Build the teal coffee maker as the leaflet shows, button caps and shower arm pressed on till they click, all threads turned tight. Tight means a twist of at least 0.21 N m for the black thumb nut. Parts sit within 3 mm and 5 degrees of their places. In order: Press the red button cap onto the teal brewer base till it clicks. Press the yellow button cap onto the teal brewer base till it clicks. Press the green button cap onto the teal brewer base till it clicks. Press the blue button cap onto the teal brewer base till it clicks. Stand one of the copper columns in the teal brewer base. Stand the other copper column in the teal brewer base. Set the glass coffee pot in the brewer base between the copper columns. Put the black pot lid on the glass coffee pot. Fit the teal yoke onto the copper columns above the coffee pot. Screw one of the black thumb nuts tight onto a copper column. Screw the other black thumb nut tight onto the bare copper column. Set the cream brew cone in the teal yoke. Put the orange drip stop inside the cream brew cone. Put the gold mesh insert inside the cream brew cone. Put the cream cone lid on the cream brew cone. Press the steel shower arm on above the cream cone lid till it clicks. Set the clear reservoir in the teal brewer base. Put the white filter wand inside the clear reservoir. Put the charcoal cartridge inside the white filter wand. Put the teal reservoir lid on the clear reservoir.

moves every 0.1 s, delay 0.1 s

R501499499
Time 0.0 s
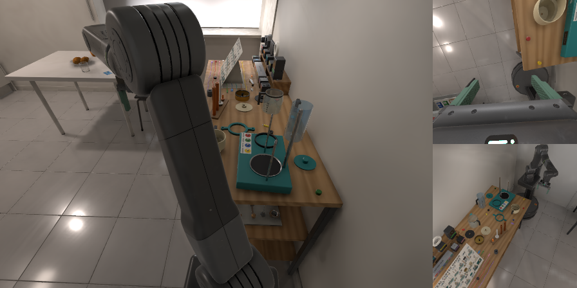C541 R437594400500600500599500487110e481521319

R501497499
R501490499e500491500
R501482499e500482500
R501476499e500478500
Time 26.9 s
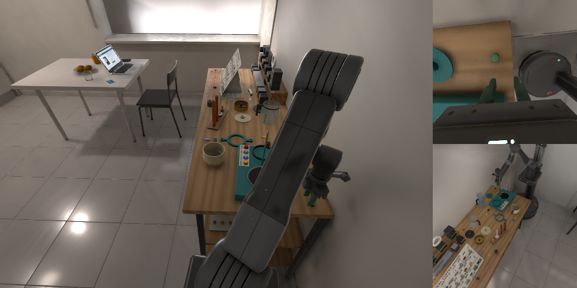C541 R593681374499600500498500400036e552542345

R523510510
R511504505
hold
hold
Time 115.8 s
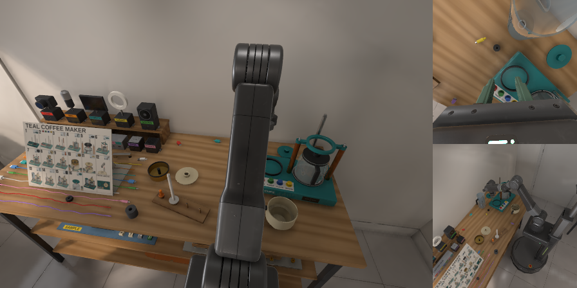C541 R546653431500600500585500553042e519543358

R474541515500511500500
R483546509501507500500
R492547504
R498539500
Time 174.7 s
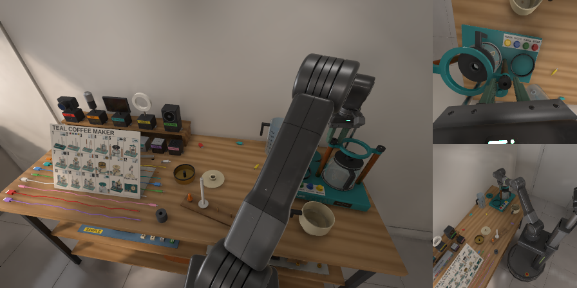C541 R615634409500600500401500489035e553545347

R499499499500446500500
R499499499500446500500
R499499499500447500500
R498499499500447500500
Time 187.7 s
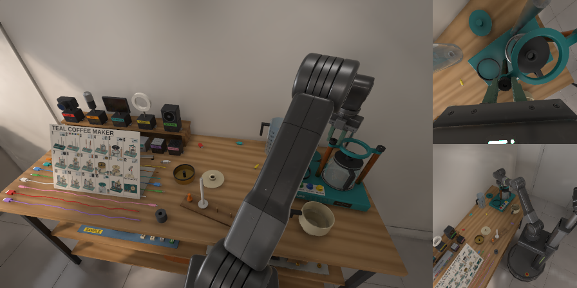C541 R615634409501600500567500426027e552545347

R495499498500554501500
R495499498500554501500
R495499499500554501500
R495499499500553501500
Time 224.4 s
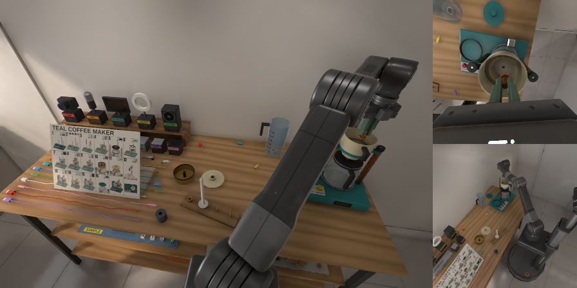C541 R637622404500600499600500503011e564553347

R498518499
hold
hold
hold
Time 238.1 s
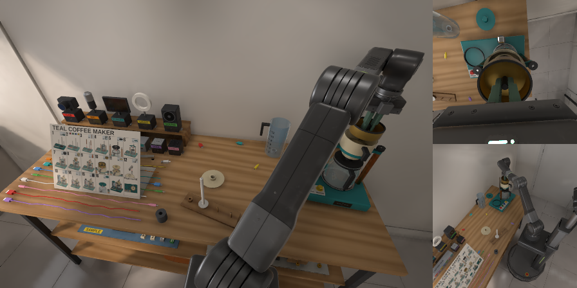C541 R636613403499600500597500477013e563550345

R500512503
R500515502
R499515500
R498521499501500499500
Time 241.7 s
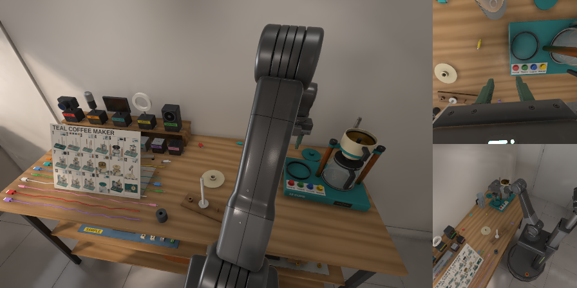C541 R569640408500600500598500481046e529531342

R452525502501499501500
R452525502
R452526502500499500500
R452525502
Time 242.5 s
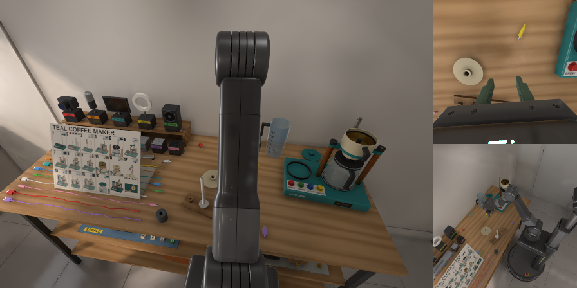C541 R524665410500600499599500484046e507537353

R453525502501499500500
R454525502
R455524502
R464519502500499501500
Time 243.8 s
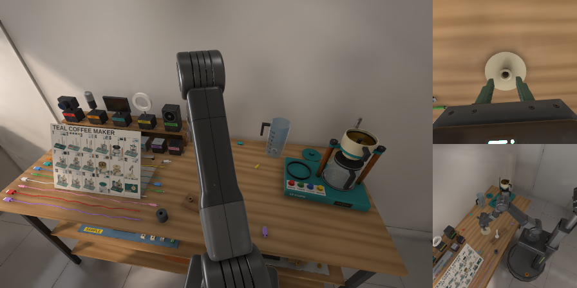C541 R494682411500600500599500486046e490546360

hold
hold
R501512499
R501524499
R501526499
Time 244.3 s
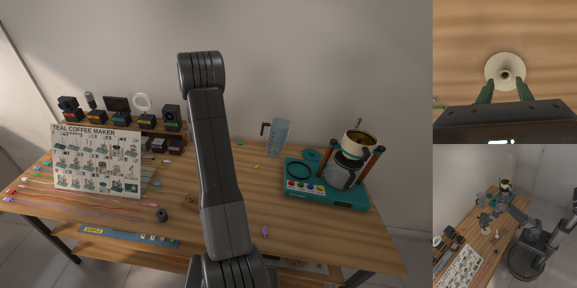C541 R494684411500600500599500486046e490548361

R501519499
R500510499
hold
hold
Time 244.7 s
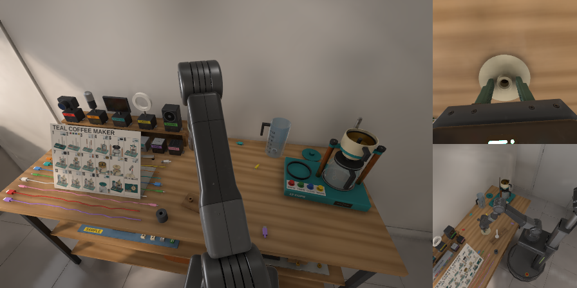C541 R494693411500600500599500486046e489554366

R501499499501500500460
R501499499500500500460
R501499499500500500460
hold
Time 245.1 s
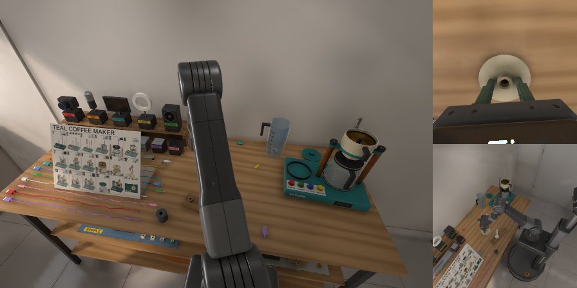C541 R495693411500600500599500486046e489554366

hold
R500499499500500500469
hold
hold
hold
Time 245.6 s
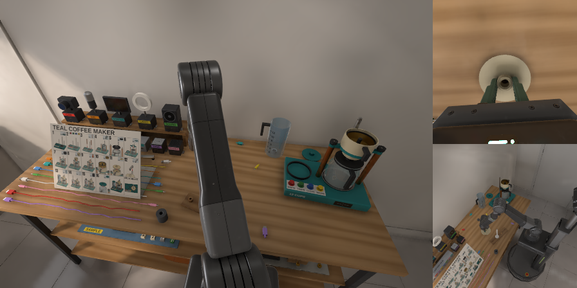C541 R495693411500600500599500486031e489554366

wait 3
R500495499
R503490499
R514480498
R527472497
R538468496500501500500
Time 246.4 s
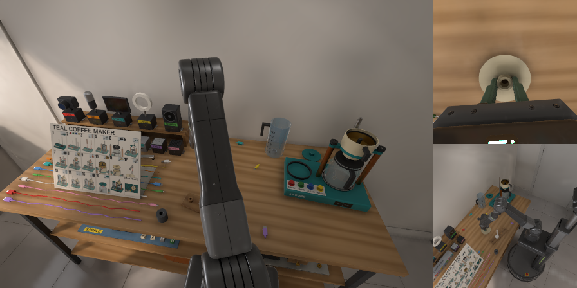C541 R499687411500600500599500486031e494548362

R545468495
R547468495500501499500
R547468496
R546469496500501500500
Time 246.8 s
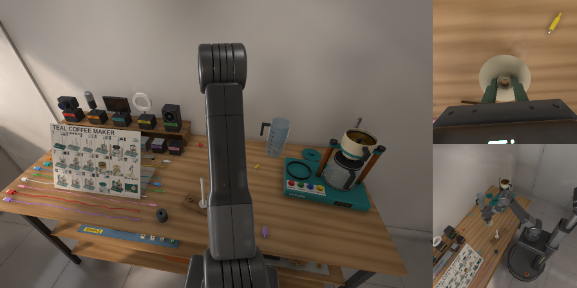C541 R515675410500600500599500485031e503541357

R546469495500501500500
R546469495
R546468495500501499500
R546468496
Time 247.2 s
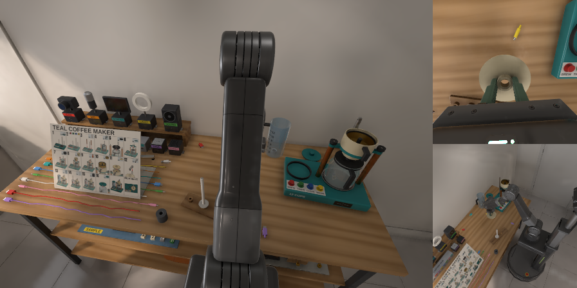C541 R536661408500600500599500484031e515534349

R546469495500501500500
R546469496500501500500
R546469496500501500500
R546468495500501499500
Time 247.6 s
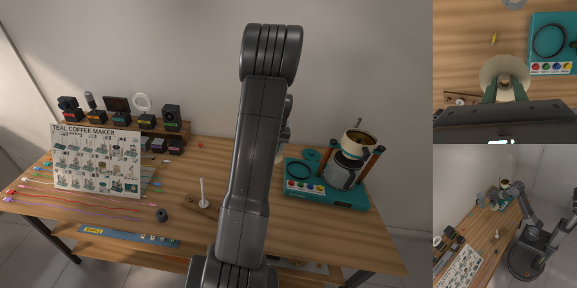C541 R556647407500600500598500482031e524530342

R546468495500501499500
R545469495500501500500
R545469496500501500500
R546469496
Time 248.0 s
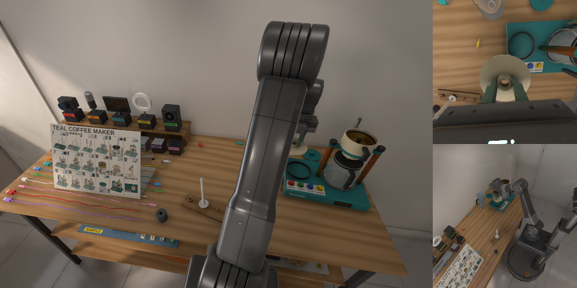C541 R577633406500600500598500481031e532529338

R546470495500501499500
R547473495500502499500
R549476495
R551482495500501500500
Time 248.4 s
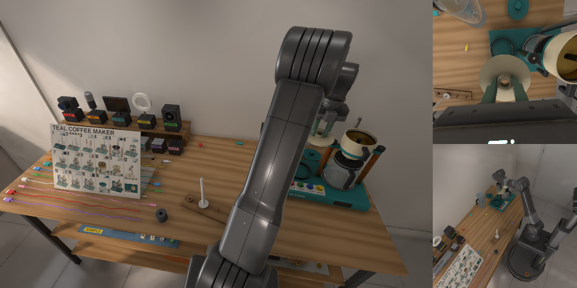C541 R598620404500600500598500479031e541532338

R552487495
R553493495500501500500
R551496495
R541498495500501499500
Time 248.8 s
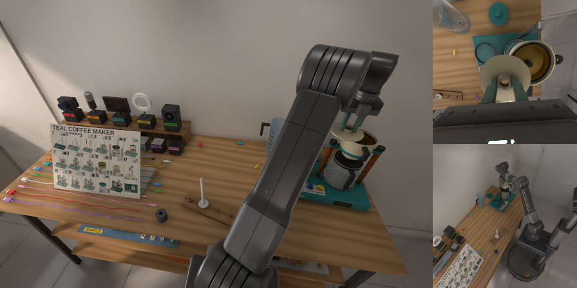C541 R622615403499600500597501478031e554541341

R528498496
R513498498
R503499499
hold
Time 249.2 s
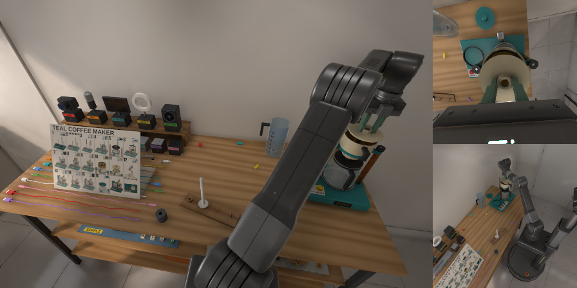C541 R635614402500600500597500477031e563549344

hold
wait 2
R497498500
hold
hold
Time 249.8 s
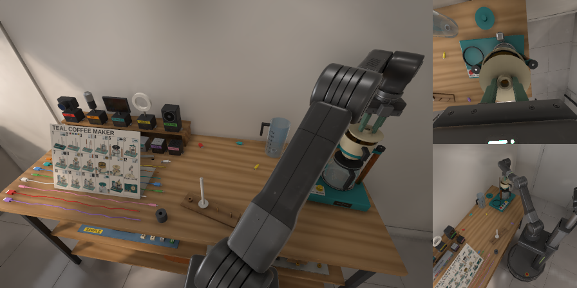C541 R635614402500600500597500477031e563549344

hold
R500506503
R501514507
R501516506
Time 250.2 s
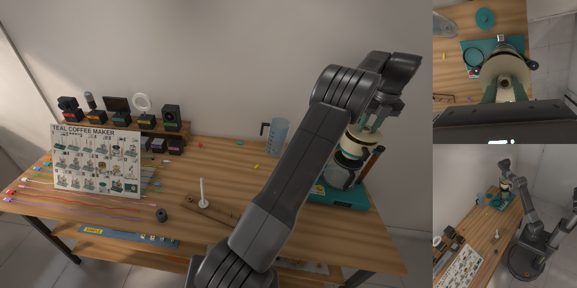C541 R636616403500600500597500477031e563549345

R500512501
R498506498
hold
hold
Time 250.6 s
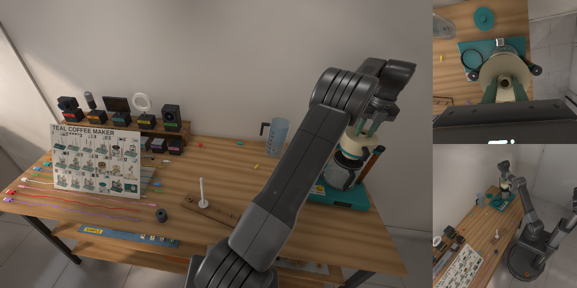C541 R636621404500600500597500477031e564551346

hold
R499500499500500500511
hold
hold
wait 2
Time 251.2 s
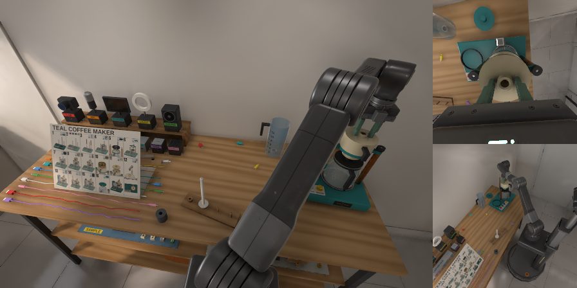C541 R636621404500600500597500477042e564552346

hold
R499491499
R496483500500499500490
R480480503500496501500
R462482507501492502500
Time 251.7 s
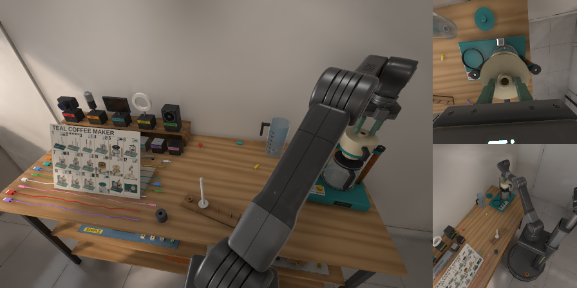C541 R635618404500600500597500477042e563551346

R450487509501489503500
R447495509500488504500
R446505510500488504500
R447511509501488504500
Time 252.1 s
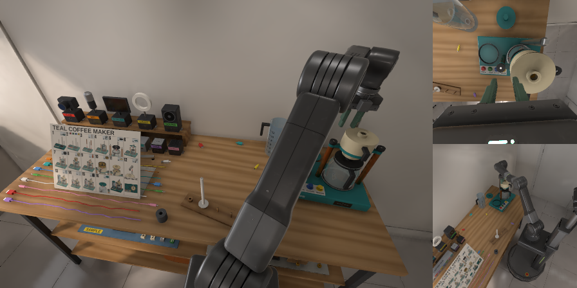C541 R616613408496600500600504492032e553542344

R447512509501488504500
R447513509501489504500
R447514509501489504500
R448514509502488504500
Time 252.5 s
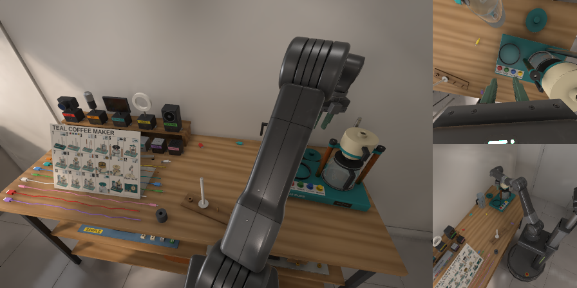C541 R593619412490599500599510510032e542536343

R448515510502488504500
R447514510502488504500
R447514509502488503500
R448514509502489503500
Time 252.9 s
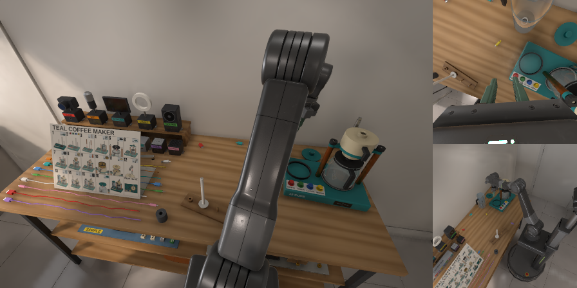C541 R570626416484599500595515529032e533533343

R448514509502489504500
R448514509503489504500
R448514509503489504500
R449514509503488504500
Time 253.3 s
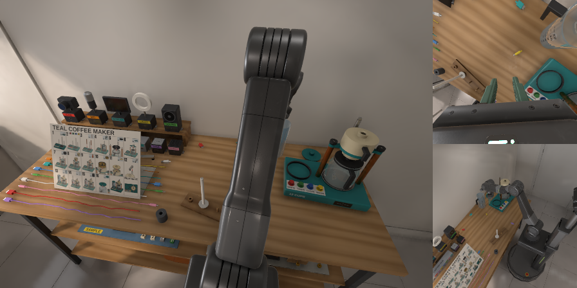C541 R547633420479598500587519545032e524532345

R449515510503488504500
R448515510503489504500
R448515509503489504500
R448514509504489504500
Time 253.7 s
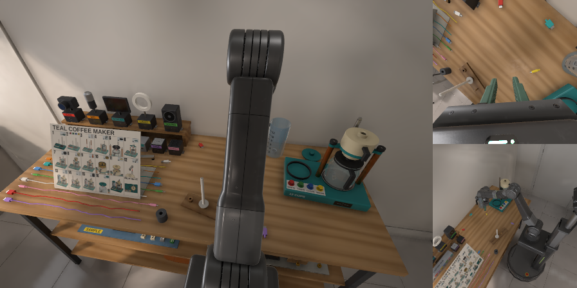C541 R524639425473596500576521561032e516534349

R449514509504489504500
R449514509504489504500
R449514509504489504500
R449514509504489504500
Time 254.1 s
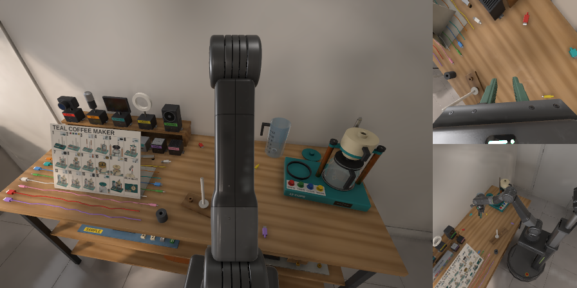C541 R501646429468595499563522574032e507537353

R449514509504489504500
R449514510505489504500
R449514510505489504500
R449514509505490504500
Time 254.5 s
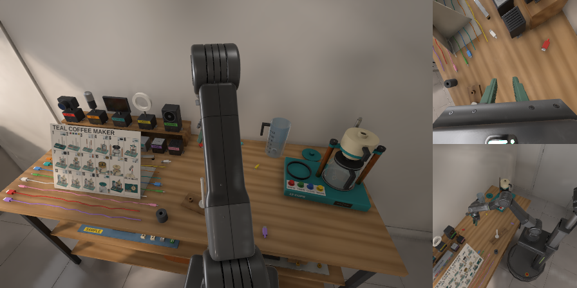C541 R475654433462593499546520586032e494544359

R449514509505490504500
R449514509505489504500
R449514509505489504500
R450514509506490504500
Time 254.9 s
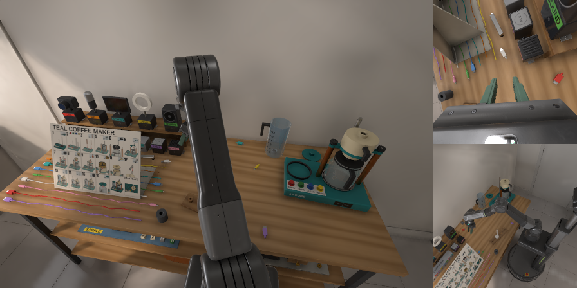C541 R455660437458591499532516593032e486550363

R450514509506490504500
R450514509506490504500
R450514509506490504500
R450514509506490505500
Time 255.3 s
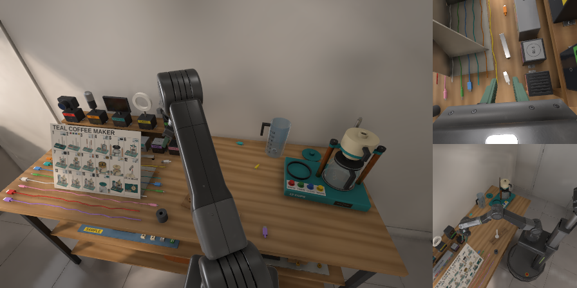C541 R432667441453588499516510598032e475560366

R452517509506491504500
R458520508505492503500
R472522505504494503500
R487520502
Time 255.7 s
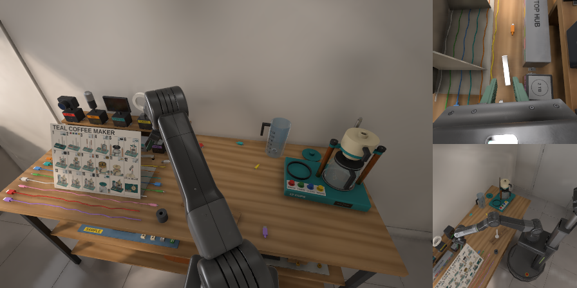C541 R409676445448585499500502600032e463577370

R497511500
hold
hold
R501499499
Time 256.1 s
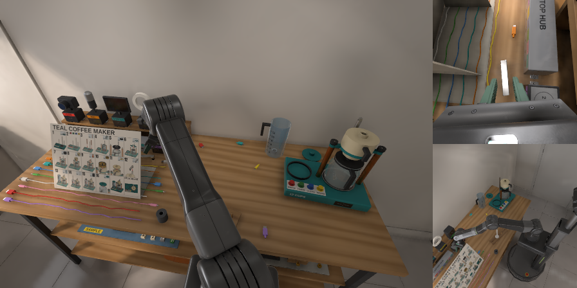C541 R407681446447585499499500600032e462579371

hold
hold
R502499499
R503499499
hold
